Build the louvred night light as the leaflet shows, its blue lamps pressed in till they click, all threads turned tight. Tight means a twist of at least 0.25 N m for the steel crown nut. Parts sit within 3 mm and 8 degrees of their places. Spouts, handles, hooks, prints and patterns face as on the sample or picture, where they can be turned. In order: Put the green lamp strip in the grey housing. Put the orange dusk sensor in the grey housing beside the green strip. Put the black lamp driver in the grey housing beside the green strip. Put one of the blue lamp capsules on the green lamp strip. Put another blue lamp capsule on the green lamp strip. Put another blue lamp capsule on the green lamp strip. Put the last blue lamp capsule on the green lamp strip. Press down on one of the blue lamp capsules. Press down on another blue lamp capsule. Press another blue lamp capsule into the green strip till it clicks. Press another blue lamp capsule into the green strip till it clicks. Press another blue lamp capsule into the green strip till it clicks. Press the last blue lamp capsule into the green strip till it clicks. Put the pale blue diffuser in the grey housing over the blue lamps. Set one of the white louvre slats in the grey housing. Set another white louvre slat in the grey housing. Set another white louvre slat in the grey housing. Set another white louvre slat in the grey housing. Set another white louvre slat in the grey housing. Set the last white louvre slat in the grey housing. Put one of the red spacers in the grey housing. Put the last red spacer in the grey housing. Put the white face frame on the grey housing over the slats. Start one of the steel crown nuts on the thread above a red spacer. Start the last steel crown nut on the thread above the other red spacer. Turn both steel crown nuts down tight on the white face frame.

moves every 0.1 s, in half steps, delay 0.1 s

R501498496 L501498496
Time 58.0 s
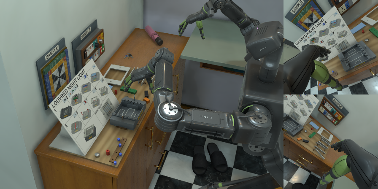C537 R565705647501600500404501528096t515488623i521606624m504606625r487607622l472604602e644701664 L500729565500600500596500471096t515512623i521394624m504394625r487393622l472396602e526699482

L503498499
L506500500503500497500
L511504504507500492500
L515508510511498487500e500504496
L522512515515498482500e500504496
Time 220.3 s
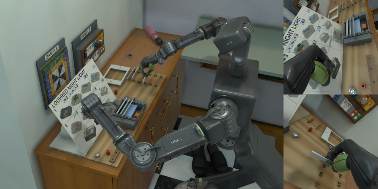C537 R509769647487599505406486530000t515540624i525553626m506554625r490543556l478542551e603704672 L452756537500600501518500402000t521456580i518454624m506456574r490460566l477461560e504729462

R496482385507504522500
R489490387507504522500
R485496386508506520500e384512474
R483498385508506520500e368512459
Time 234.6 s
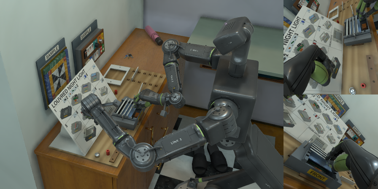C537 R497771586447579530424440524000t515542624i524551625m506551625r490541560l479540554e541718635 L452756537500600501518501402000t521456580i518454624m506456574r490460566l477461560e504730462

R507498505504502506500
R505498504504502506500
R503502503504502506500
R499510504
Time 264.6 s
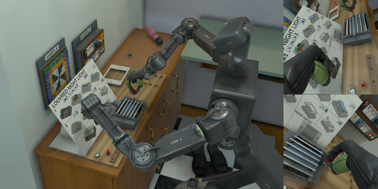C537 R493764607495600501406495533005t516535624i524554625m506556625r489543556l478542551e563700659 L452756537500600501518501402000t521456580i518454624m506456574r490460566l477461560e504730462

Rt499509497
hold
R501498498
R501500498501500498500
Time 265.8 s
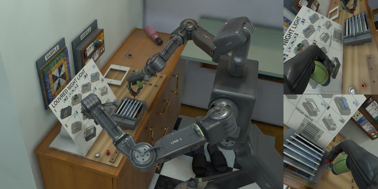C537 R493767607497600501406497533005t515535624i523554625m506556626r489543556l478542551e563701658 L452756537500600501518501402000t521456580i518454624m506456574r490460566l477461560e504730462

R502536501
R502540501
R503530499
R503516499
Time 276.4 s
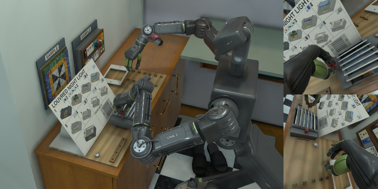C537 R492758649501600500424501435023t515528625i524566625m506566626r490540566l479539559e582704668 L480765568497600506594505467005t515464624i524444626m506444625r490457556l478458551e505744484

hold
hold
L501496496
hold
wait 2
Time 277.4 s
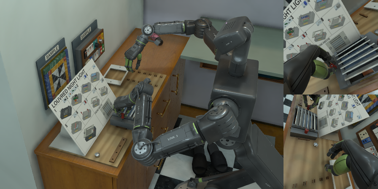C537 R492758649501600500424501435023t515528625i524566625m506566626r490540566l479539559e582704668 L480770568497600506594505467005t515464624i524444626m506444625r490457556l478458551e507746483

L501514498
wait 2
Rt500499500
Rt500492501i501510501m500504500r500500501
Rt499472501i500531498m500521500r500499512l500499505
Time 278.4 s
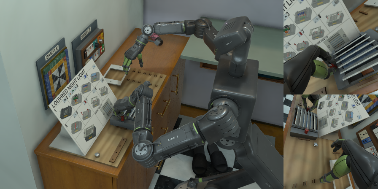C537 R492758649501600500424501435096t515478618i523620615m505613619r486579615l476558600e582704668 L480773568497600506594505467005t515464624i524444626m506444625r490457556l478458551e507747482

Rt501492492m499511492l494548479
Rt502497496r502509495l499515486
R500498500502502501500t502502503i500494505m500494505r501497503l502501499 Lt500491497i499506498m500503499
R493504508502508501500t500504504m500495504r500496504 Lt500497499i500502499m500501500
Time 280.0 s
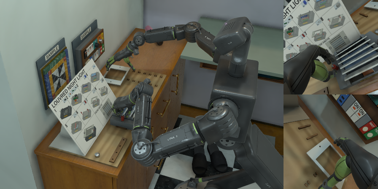C537 R471775671500600500400500504096t515470613i521623613m504623614r487624610l471620590e566708661 L479768568497600506594505467023t515473624i523434625m507434625r490459563l478460557e505745483

R467524530502534501500 L479460471498528499500r500500502
R476518523502526501500 L471460464498536499500
R484510513502516501500 L470466461498540499500r500501501l501501501
L468472460498540499500r500501501
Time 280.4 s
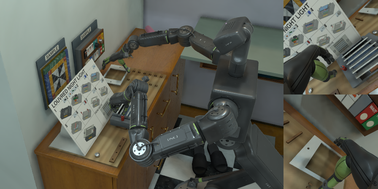C537 R465780677501600501403500524096t515470613i521623613m504624614r487624610l471620590e559710656 L475761563498600505587504451023t515473624i523434625m507434625r490459565l478460559e504740476

R500498500502502501500 L466476460498538499500
L465484457498538499500
L464492454498540499500
R501498496500500500500 L462496454499540502500
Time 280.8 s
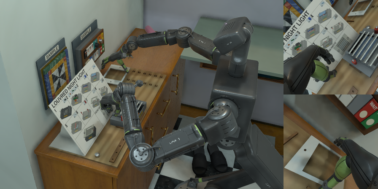C537 R464780678500600501404500527096t515470613i521623613m504624614r487624610l471620590e558711655 L468756555500600504569503428023t515473624i523434625m507434625r490460566l479461560e505736466

L462498454499540502500
L464500454497540501500
L464500454497540501500
L467498458497538501500
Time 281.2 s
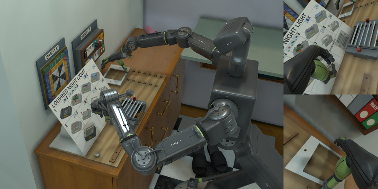C537 R464780678500600501404500527096t515470613i521623613m504624614r487624610l471620590e558711655 L460756545500600502545502411023t515473624i523434625m507434625r490460566l479461560e506734461

L470498461497534501500
L477498470497526501500
L486498480499516502500
L495498492499508502500
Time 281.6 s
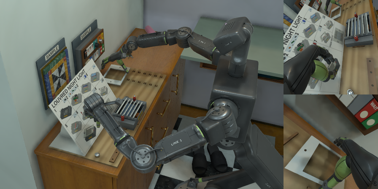C537 R463781678500600501404500527096t515470613i521623613m504624614r487624610l471620590e558711655 L452756537500600501520501402023t515473624i523434625m507434625r490460566l479461560e505731462

hold
hold
hold
R504498500
R507500498499500502500
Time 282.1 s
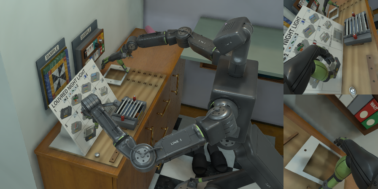C537 R464780678500600501404500527096t515470613i521623613m504624614r487624610l471620590e558711655 L452756536500600501518501402023t515473624i523434625m507434625r490460566l479461560e505731462

R507514498
R504530500
R503534499
R501528498
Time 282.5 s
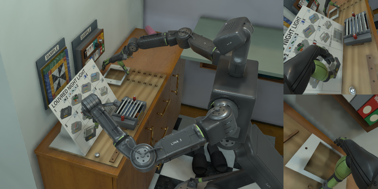C537 R464784678500600501404499527096t515470613i521623613m504624614r487624610l471620590e558713656 L452756536500600501518501402023t515473624i523434625m507434625r490460566l479461560e505731462

R501514498
hold
R503496497
Rt500504503i500494505m500494505r500494505l501494505
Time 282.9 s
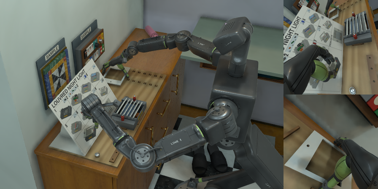C537 R464788678500600501404499527096t515470613i521623613m504624614r487624610l471620590e557716655 L452756536500600501518501402023t515473624i523434625m507434625r490460566l479461560e505731462

Rt500511507i500488508m500488508r500488508l501489510
Rt500512507i500487508m500488508r500488508l501489509
Ri500493504m500494504r500494504l500496504
Rt500501500i500497501m500500499r500501500l500496502
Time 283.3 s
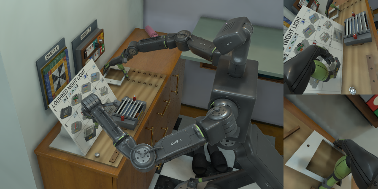C537 R464788678499600501404499527096t515475617i521616619m504615621r488615617l472611598e558716655 L452756536500600501518501402023t515473624i523434625m507434625r490460566l479461560e505731462

Rt500505502i500495502m500499499r500499500
Rt500512504i500491503m500496500r500497501
Rt500514505i499490504m500495501r500496501
R503496499t500515505i499485506m500491503l499500500
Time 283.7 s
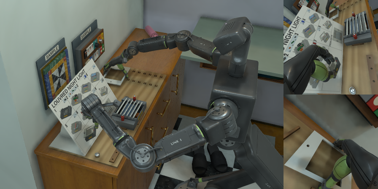C537 R464788678499600501404499527096t515477617i521615619m504615621r487615617l472604602e558716655 L452756536500600501518501402023t515473624i523434625m507434625r490460566l479461560e505731462

R503486499t499516505
R503474499
R501456498t497516505i500486505e502472501
R503444499
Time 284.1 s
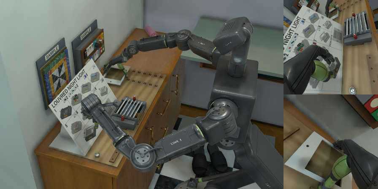C537 R464785678500600501404499527096t516478618i521615620m504614622r487614617l472602603e558713656 L452756536500600501518501402023t515473624i523434625m507434625r490460566l479461560e505731462

R503444499
R503458497
R501474496
hold
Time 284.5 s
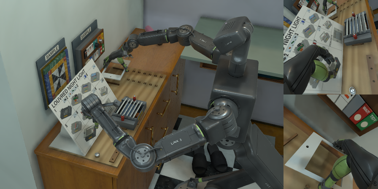C537 R464776678499600501404499527096t515478618i521615620m504614622r487614617l472602603e560708657 L452756536500600501518501402023t515473624i523434625m507434625r490460566l479461560e505731462

hold
R514488480
R528478455
R543466431499502502500t497515504m501492502r501496502
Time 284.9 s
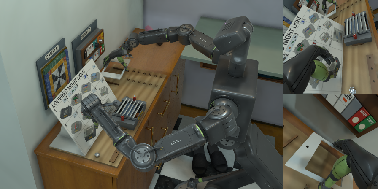C537 R465775677500600501404500527096t515478618i521615620m504614622r487614617l472602603e561707658 L452756536500600500518501402023t515473624i523434625m507434625r490460566l479461560e505731462

R553460415497502501500 L503496497
R558458408496502500500
R557462406r500494502
R552468402497502501500
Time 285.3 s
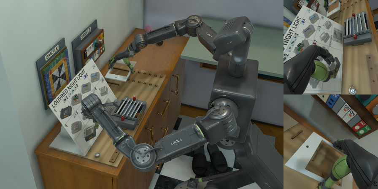C537 R476767658498600499404499529096t515479618i521615620m504614622r488615618l472603603e574695664 L452756536500600501518501402023t515473624i523434625m507434625r490460566l479461560e505731462

R547474398497502501500
R540482393
R535488389496500499500
R531496388496502500500
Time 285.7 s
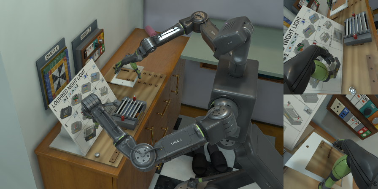C537 R485763639497600498405498530096t515479618i521615620m504614622r488614618l472603603e576693664 L452756536500600501518501402023t515473624i523434625m507434625r490460566l479461560e505731462

R527500388
R519504387e447492470
R510508388497500501500e433494456
R498516390496502500500e427500449
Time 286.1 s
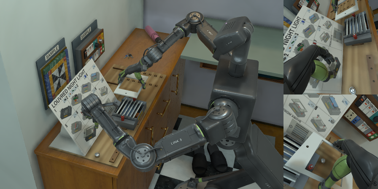C537 R490763615497600496405498531096t515479618i521615620m504614622r488614618l472603603e568692660 L452756536500600501518501402023t515473624i523434625m507434625r490460566l479461560e505731462

R491520394e425510444
R487520410e432514442
R487518431497500501500t497514504m501492501r500493503e449514453
R493514461
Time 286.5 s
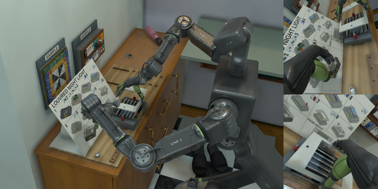C537 R488767593497600495405498532096t515479618i521615620m504614622r488614618l472603603e553693648 L452756536500600501518501402023t515473624i523434625m507434625r490460566l479461560e505731462

R499510487
R502504501r501492503
hold
hold
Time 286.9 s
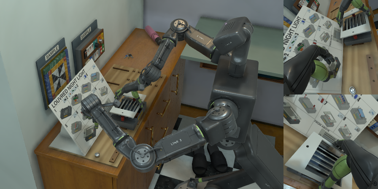C537 R486770588496600494405498532096t515478618i521615620m504614622r487614618l472603603e549695645 L452756536500600501518501402023t515473624i523434625m507434625r490460566l479461560e505731462

hold
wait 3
R503498503
Ri500487505m500493502r500491503
hold
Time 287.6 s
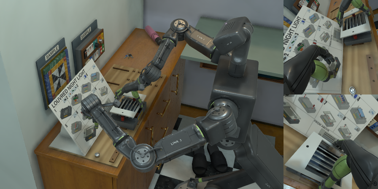C537 R487770589496600494405498532096t515478618i521615620m504614622r488614618l472603603e549695645 L452756536500600501518501402023t515473624i523434625m507434625r490460566l479461560e505731462

hold
R503498499504502500500
R503500499
R503504499504500500500
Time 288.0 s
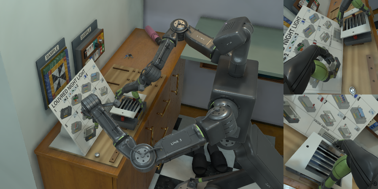C537 R487771589496600496405498532096t515478618i521615620m504614622r487614618l472603603e548695645 L452756536500600501518501402023t515473624i523434625m507434625r490460566l479461560e505731462

R502512501
R502516501
R502518501
hold
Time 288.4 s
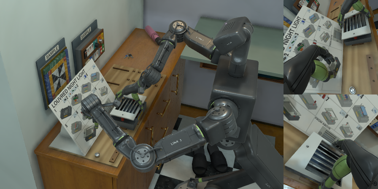C537 R487774589496600497405498532096t515478618i521615620m504614622r487614618l472603603e547696644 L452756536500600501518501402023t515473624i523434625m507434625r490460566l479461560e505731462

hold
hold
R502500501t502511504i500490504m500495501r501493502l500501500
Rt499503501i500497501m500498500r500498501
Rt499499499i500501499m500501499r500501499
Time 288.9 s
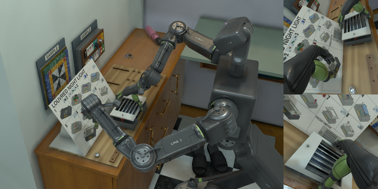C537 R487775589496600497405497532096t517478618i521615620m504614622r488613618l472603603e547698644 L452756536500600501518501402023t515473624i523434625m507434625r490460566l479461560e505731462

Rt498497498i500503498m500503498r500504498l500502499
Rt503495497i500505497m500505497r500504497l500504497
Rt500492495i500508493m500509493r500509493l500515488
Rt496494495i500505495m500506494r500507494
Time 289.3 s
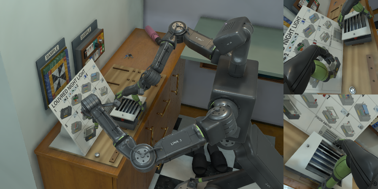C537 R487775589496600497405498532096t518472615i522621616m504620618r487619615l472608600e547698644 L452756536500600501518501402023t515473624i523434625m507434625r490460566l479461560e505731462

Rt497499499i500502498m500503497r500504497
R502494501
R502480501t501503501i500499501
R504464501e506474500
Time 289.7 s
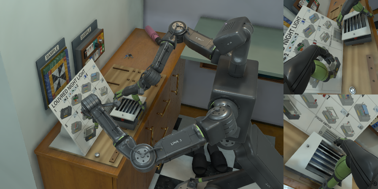C537 R487774589496600497405498532096t514470613i521623614m504623615r487623611l471619591e547698644 L452756536500600501518501402023t515473624i523434625m507434625r490460566l479461560e505731462

R504458500i500499500
R505464498
R505478498
hold
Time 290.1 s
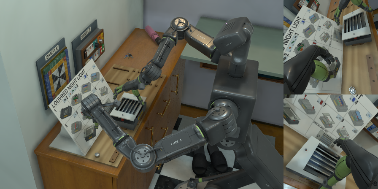C537 R487767588496600497405497532096t515472613i521622614m504623615r487623612l471619591e549692644 L452756536500600501518501402023t515473624i523434625m507434625r490460566l479461560e505731462

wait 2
Rt500500501i500499501
Rt500503503i500496504m500497502r500492503l500498501
Rt502508506i501489508m501492505r500459505l501478513
Rt501512507i502487508m502487508r501425481l505443511
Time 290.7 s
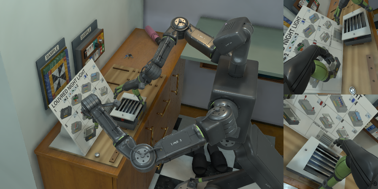C537 R487767588496600497405498532096t515474615i521620616m504621616r488618614l472617593e549692644 L452756536500600501518501402023t515473624i523434625m507434625r490460566l479461560e505731462

Rt500513507i502487507m502487508r502430456l507426483
Rt501509504i501493503r500460455l506445456
Rr501490471l503477459
Rt500501501r501499493
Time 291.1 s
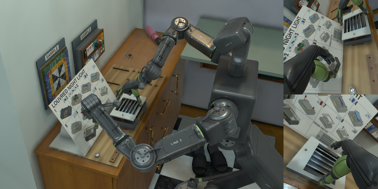C537 R487767588496600497405498532096t516487623i523606624m506607625r489540573l478539572e549692644 L452756536500600501518501402023t515473624i523434625m507434625r490460566l479461560e505731462

Rr501500498
R505496508t499515501i500486501m500490500r500500497l500500498
R515490527500496500500t499514501i500483501m500488500r500500497
R521484553501490498500t499514501i500485501m500488500
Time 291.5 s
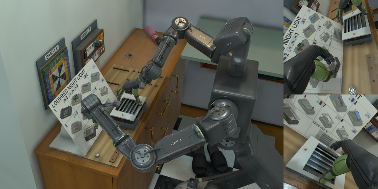C537 R488766589496600497405498532091t515493624i523598625m506601625r490540567l479539560e549692644 L452756536500600501518501402023t515473624i523434625m507434625r490460566l479461560e505731462

R519484580503486497500i500487500m500488500e564490558
R508494597503482497500i500487500m500488500e570498558
R491514599503480497500t500502498i500488500m500488500e559510548
R476534592503482497500t500509499i500490500m500488500e537522531
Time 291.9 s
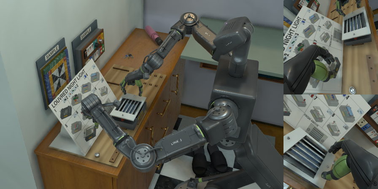C537 R490766609499600498402499519062t515504624i523578625m506584625r490540566l478539560e564692658 L452756536500600501518501402023t515473624i523434625m507434625r490460566l479461560e505731462

R470548574503484499500t500512500i500495500m500488500e515526516
R473550556503486499500t500512500i500497500m500495500
R480536537503490499500t500510500m500495500
R487522523502494501500t500502500i500497500m500498500r500500499
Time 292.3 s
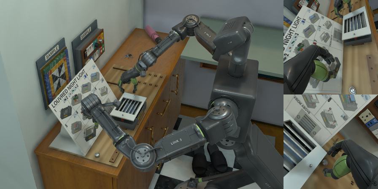C537 R484775621501600500400501509042t515516624i523573625m506574625r490540566l478539560e566696660 L452756536500600501518501402023t515473624i523434625m507434625r490460566l479461560e505731462

R496508509t500501500i500499500
R501500503500500500500t501503500i500498500m500498500
Rt501512498i500496499m500495498r500501498l501501498
Rt500502500i501500500m500499500r500500501l501500500
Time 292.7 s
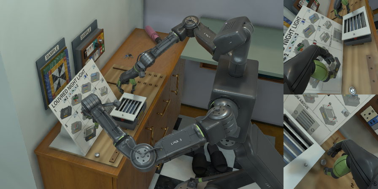C537 R483777623501600500400501508036t515520624i523570625m506572625r490540566l478539560e566697660 L452756536500600501518501402023t515473624i523434625m507434625r490460566l479461560e505731462

R501506498t500499500i500502500m500501500r500500501
R501524498l500500501
R501540498
R501542498
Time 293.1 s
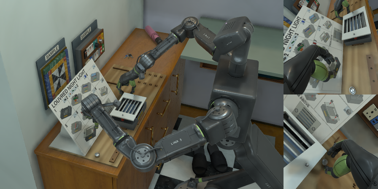C537 R483782623501600500400501508035t515522624i523571625m506571625r490540566l479539560e565700660 L452756536500600501518501402023t515473624i523434625m507434625r490460566l479461560e505731462

R503532499
R503516499
hold
hold
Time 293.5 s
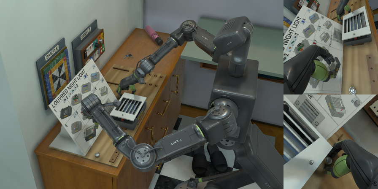C537 R483787623501600500400501508035t515522624i523572625m506571625r490540566l479539560e564703659 L452756536500600501518501402023t515473624i523434625m507434625r490460566l479461560e505731462

Rt500505500i500496500m500496500
hold
Rm500496500
Rt500503500i500496500m500496500
Rt500503500m500496500
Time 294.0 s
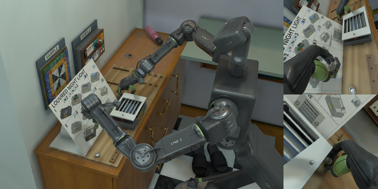C537 R483787623501600500400501508026t515526624i523568625m506567625r490540566l479539560e564703659 L452756536500600501518501402023t515473624i523434625m507434625r490460566l479461560e505731462

Rt500503500i500496500m500496500
Rt500503500i500496500m500496500
Rt500503500i500496500m500496500
Rt500499500i500496500m500496500
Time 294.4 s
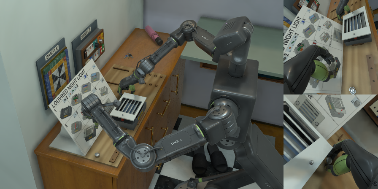C537 R483786623501600500400501508019t515529624i524563625m506562625r490540566l479539560e564703659 L452756536500600501518501402023t515473624i523434625m507434625r490460566l479461560e505731462

Rt500505499i500499500m500499500r500500499
Rt501513497i499496499m500496498r500500497l500500498
Rt502521493i499494497m500494496l501500497
R502490501i499492497m500492496r500500497
R502466501t501519494i499490497m500490496r500500497l501501497e503476499
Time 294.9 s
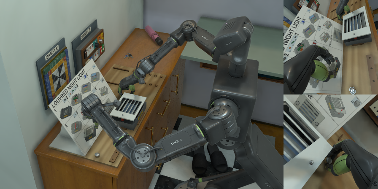C537 R483786623501600500400501508016t516532624i524563625m506562625r490540564l479539557e564703659 L452756536500600501518501402023t515473624i523434625m507434625r490460566l479461560e505731462

R501448498r500500497
R501446498r500500497l500500498
R503458499r500500497l500500498
R503478499
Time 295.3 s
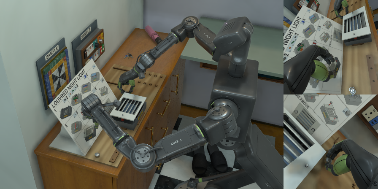C537 R483777623501600500400501508015t516531624i524562625m507561625r490540560l479540555e565698660 L452756536500600501518501402023t515473624i523434625m507434625r490460566l479461560e505731462

Rr500501497l500501498
R502498501
hold
R502496501500498500500r500501499l500501498
R503490499500490500500
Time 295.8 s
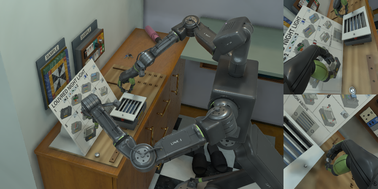C537 R483776623501600500400501507015t516531624i524562625m507561625r490541557l478541552e566697660 L452756536500600501518501402023t515473624i523434625m507434625r490460566l479461560e505731462

R503484499500480500500
R502480501500468500500t502519494r499501499
R502476501500462500500
R500474500499462502500e509490504
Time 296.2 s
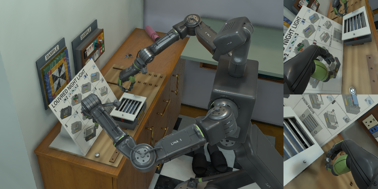C537 R483773623501600500401501490015t516531624i524562625m507561625r490542556l478542551e568696661 L452756536500600501518501402023t515473624i523434625m507434625r490460566l479461560e505731462

R501474498499462502500e507494503
R503474499502460501500
R503474499502460501500
R503474499500460500500
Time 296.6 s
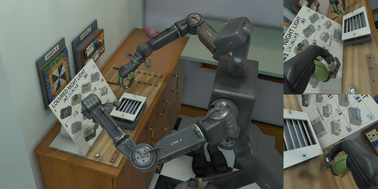C537 R483768623500600501407501462015t516531624i524562625m507561625r490542556l478542551e570694662 L452756536500600501518501402023t515473624i523434625m507434625r490460566l479461560e505731462

R503476499500460500500
R506480496500460500500
R507484492500460500500
R509488486500460500500
